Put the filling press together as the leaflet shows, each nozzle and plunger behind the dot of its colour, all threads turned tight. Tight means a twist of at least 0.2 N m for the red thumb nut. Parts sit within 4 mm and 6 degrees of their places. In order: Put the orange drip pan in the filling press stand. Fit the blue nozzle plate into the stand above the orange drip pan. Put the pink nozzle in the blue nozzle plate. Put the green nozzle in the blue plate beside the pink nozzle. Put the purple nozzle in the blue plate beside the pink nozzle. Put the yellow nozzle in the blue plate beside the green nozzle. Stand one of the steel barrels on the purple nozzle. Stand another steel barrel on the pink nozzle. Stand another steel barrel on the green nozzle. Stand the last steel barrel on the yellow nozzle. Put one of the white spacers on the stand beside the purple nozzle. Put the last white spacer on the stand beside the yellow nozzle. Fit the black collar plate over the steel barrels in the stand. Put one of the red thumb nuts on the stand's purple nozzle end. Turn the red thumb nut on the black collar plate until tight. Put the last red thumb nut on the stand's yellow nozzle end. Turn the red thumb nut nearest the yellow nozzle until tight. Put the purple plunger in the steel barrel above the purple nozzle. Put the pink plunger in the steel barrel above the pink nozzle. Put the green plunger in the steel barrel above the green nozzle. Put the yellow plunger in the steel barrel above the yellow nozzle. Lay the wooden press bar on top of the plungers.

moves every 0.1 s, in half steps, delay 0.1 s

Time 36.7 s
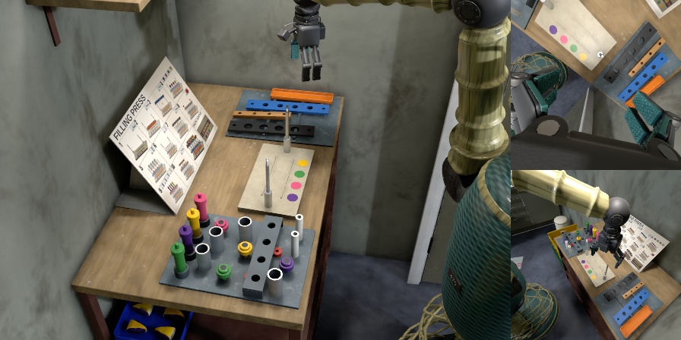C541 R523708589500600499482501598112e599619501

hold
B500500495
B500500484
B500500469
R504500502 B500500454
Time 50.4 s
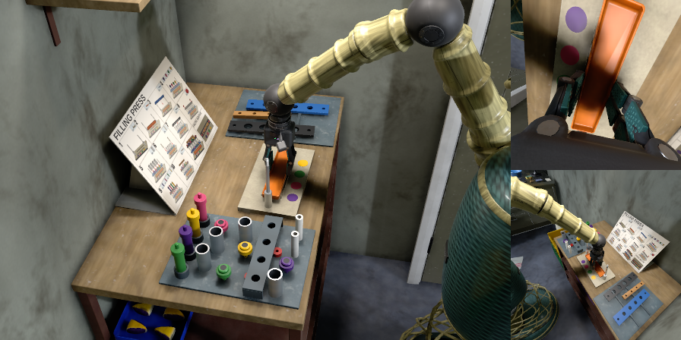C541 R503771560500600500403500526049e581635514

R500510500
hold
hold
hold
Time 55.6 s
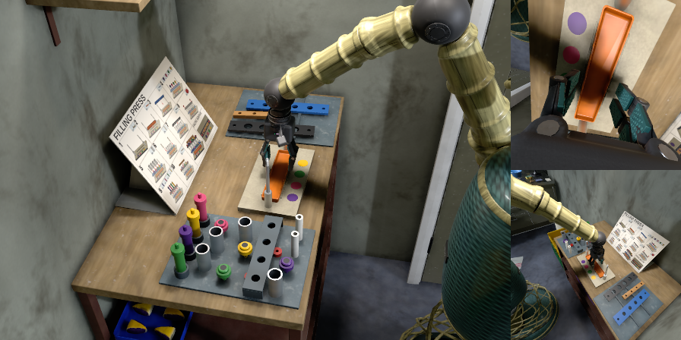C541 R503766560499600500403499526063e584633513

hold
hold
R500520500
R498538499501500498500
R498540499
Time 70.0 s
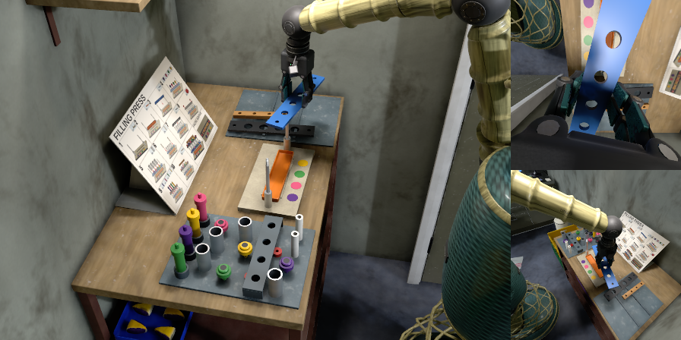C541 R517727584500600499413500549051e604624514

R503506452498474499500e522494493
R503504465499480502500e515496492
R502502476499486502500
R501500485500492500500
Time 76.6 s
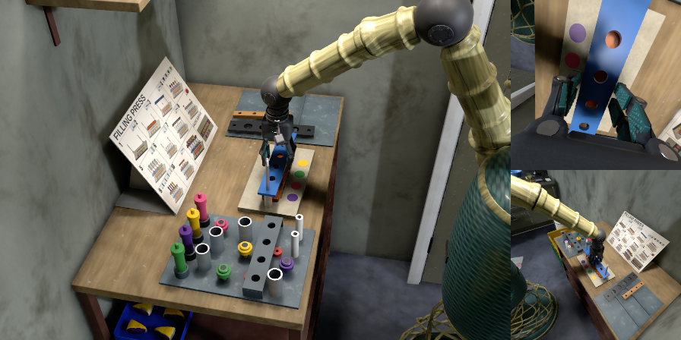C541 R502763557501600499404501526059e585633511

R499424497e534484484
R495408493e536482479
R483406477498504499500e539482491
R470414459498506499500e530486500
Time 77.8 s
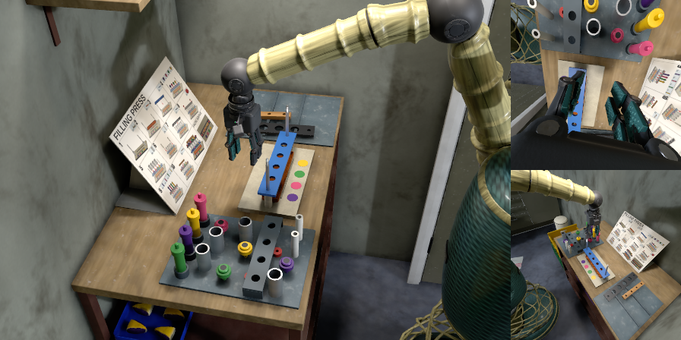C541 R480732527501600500408501540047e589631509

R457578445499508502500e444534499
R458580446499506502500e443536506
R463578446500506500500e444536507
R465574452500508500500e448538513
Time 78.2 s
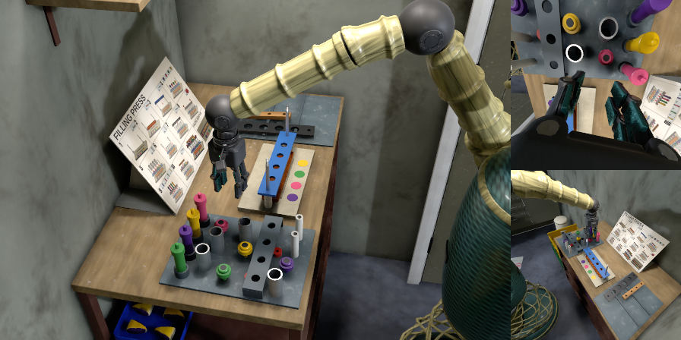C541 R469747514501600500411501546048e577638511

R470562459499506502500e457534509
R478546470499504502500
R487528482
R492516489
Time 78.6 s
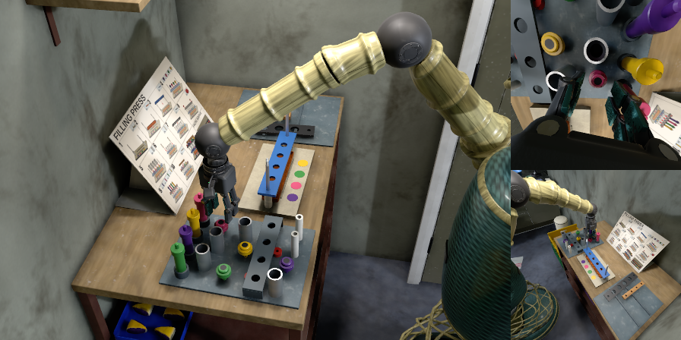C541 R463761505501600500413501550048e567646511

R497508494
hold
hold
hold
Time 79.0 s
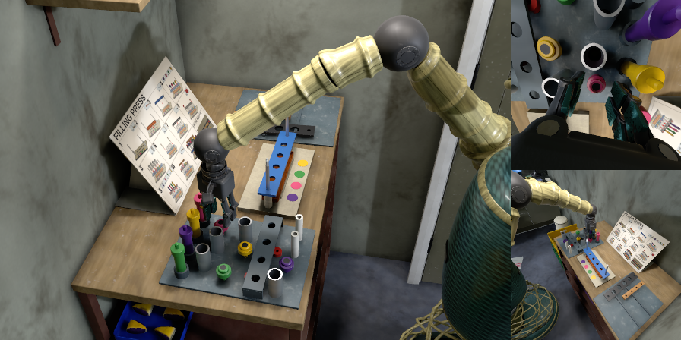C541 R461763504501600500413501550048e565647511

hold
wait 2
R499518502
R498536504
R498538504
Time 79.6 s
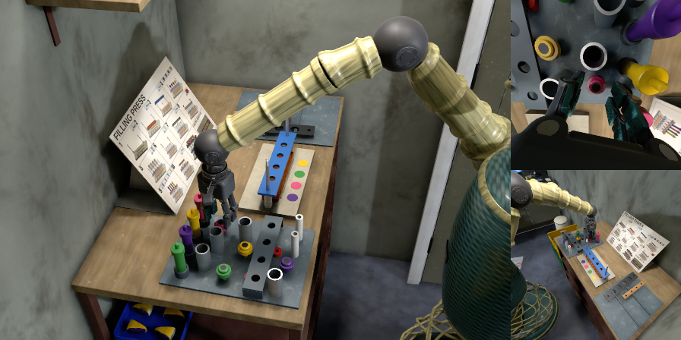C541 R461766504501600500413501550048e565648511

R500528500
R501518498
R500510500
R500506500
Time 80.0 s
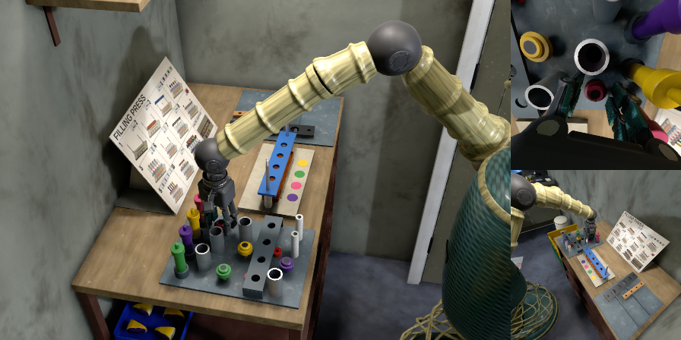C541 R461772504501600500413501550048e562650511

hold
hold
R500498500500502500483
hold
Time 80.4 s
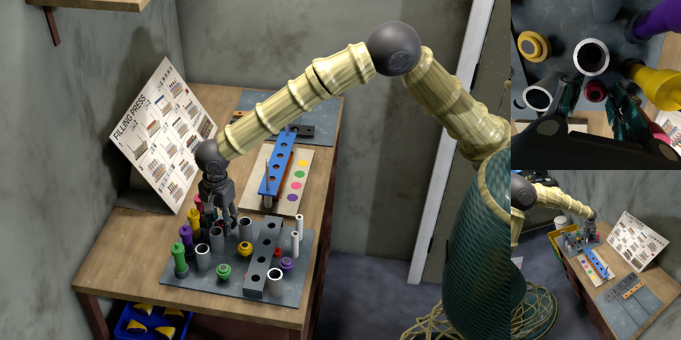C541 R461772504501600500413501550048e562650511

hold
hold
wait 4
R510478510
R520452522
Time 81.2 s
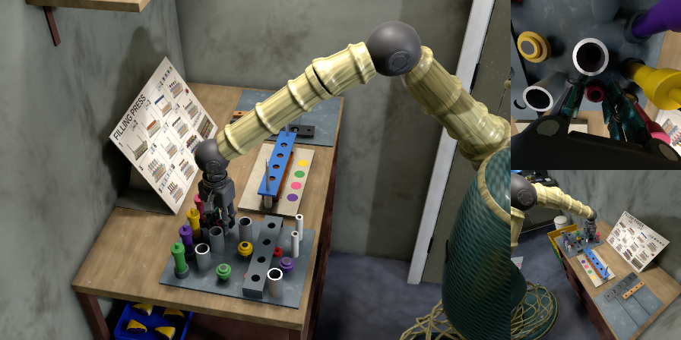C541 R461772504501600500414501551035e562650511

R531426535
R536414542
R536408544
R537406545e561456521
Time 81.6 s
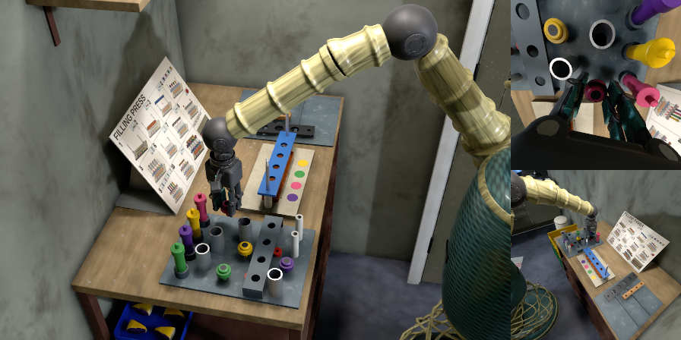C541 R467758511500600500414500551035e572642516

R537406545e562460520
R538410548e562462524
R544420553e562466528
R551432561e563468531
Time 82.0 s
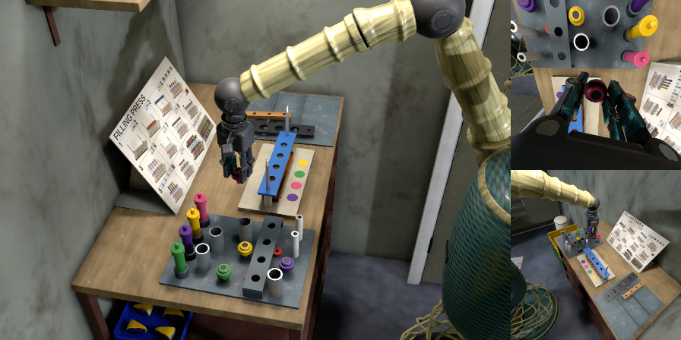C541 R476738521500600500414500550035e586633521

R554456565e557474533
R551480561e548480533
R542498549e536486526
R533508540e525490520
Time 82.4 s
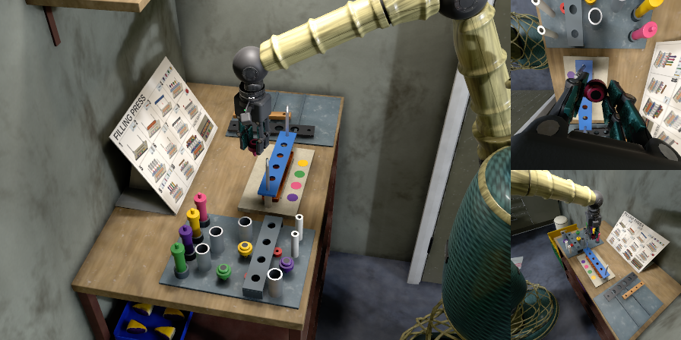C541 R487728535500600499414500551035e598627528

R537520545e522492523
R542536552e523494528
R542560549e511500531
R532580538e493506526
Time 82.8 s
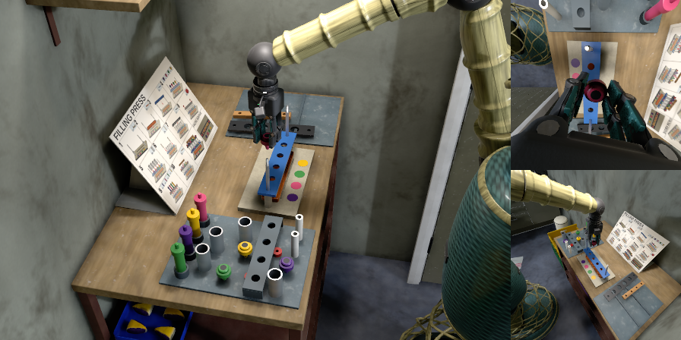C541 R494731543500600500414501550035e604625534

R516578520e481510515
R505562507e477510506
R502540501
R501524498
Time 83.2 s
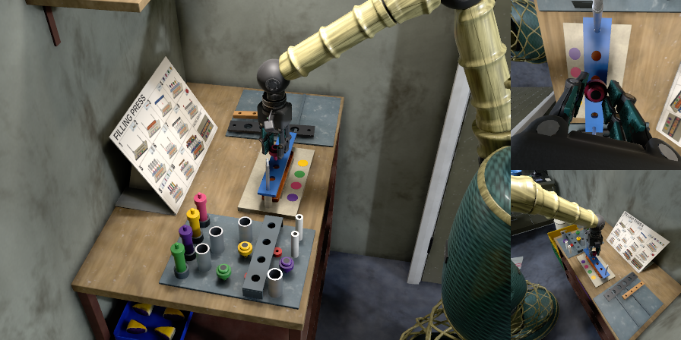C541 R500748551501600499414501550035e600627538

hold
hold
hold
R500500500
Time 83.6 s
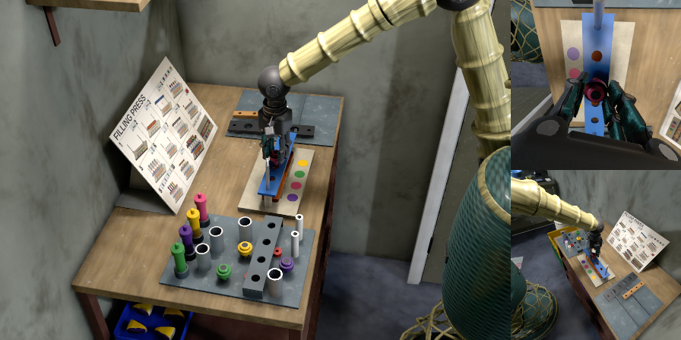C541 R500752550501600500414501551035e599627539

hold
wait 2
R500518500
R500536500499500502500
R500540500
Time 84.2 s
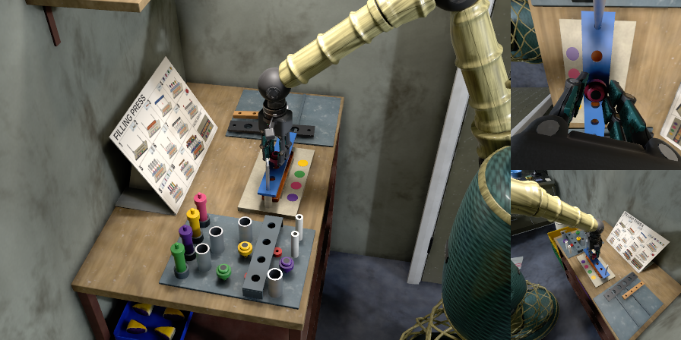C541 R500754551500600500414501550035e598628539

R501530498
R501518498
R500510500
R500506500
